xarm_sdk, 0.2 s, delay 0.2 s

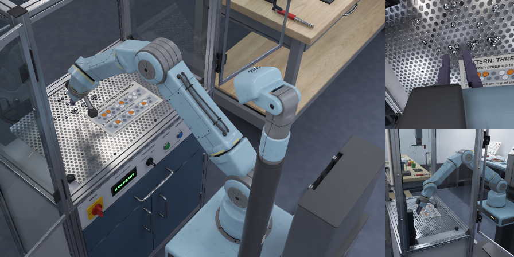R 741 27 865, 43 -1 -90, 0 -100 1, 22. Base. Camera -320 782 2100, 41 -54 -73, -78 -63 3
arm.set_servo_cartesian([741.2, 27.0, 865.5, 179.6, -25.7, 0.2])
arm.set_gripper_position(261)
base.move(0.0, 0.0, 0.0)

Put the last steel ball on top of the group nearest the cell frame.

arm.set_servo_cartesian([678.3, 17.4, 919.0, 179.6, -25.7, 0.2])
arm.set_gripper_position(848)
base.move(0.0, 0.1, 0.0)
